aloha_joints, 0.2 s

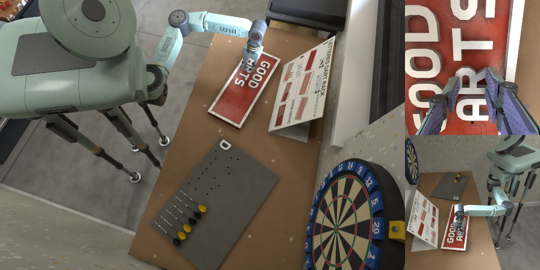R joints -70 98 83 96 82 96 101, 715 193 52, 0 0 -100, -79 61 0, 34. Torso joints 606. Base. Camera 406 -584 1096, 2 37 -93, 99 -11 -3
[-1.223, 1.705, 1.455, 1.679, 1.428, 1.672, 1.759, 0.28, 0.606, 0.000, 0.000, 0.000]

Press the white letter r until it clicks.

[-1.223, 1.702, 1.459, 1.681, 1.432, 1.668, 1.758, 0.28, 0.606, 0.000, 0.000, 0.000]
